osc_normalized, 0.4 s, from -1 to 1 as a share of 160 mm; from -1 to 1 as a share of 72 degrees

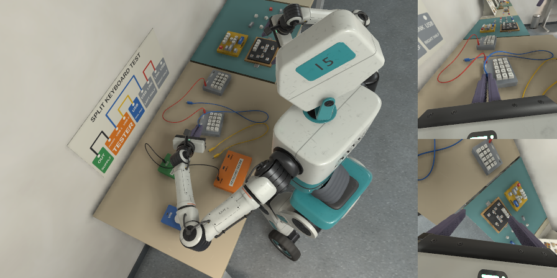R 488 -261 980, 41 -2 -91, 81 -45 37, 128. L 494 204 855, 47 -70 -53, -83 -56 0, 6. Base. Camera -163 544 2017, 43 -25 -87, -69 -71 -14

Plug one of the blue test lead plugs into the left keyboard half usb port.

[0.000, 0.000, 0.000, 0.000, 0.000, 0.000, -1.00, -0.007, -0.002, -0.060, 0.007, 0.007, 0.000, 1.00, 0.000, 0.000, 0.000]
